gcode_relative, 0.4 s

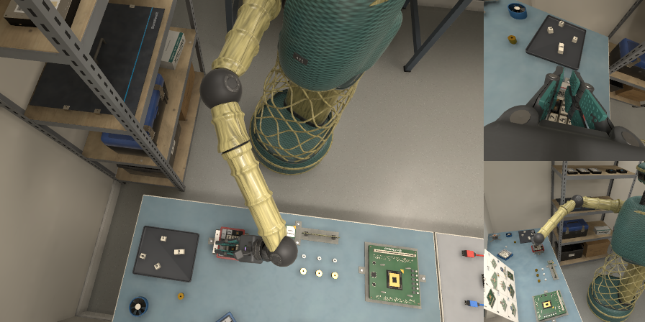R 872 192 92, 42 -64 -65, -83 -56 0, 14. Base. Camera 874 268 1109, -26 -21 -94, -62 78 0

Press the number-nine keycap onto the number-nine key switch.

G91 G1 X-2.7 Y1.8 Z-5.9 A0.3 B-0.1 C-1.8 S0.0
